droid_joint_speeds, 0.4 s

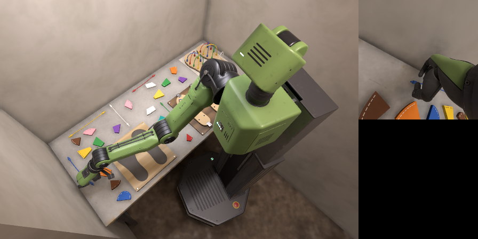R joints 33 -1 60 -55 -10, 671 -154 33, 3 -10 -99, 99 15 2, 9, tips 17 30 106, 18 64 107, 6 43 74, -10 40 66. Torso joints 768. Base. Camera 403 247 1105, -20 -45 -87, -92 39 1

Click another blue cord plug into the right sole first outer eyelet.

[0.03, 0.01, -0.13, 0.10, 0.00, 0.91, 0.000, 0.000, 0.000, 0.000, 0.000, 0.000, 0.000, 0.000, 0.000, 0.000, 0.000, 0.000, 0.000, 0.000, 0.000, 0.000]
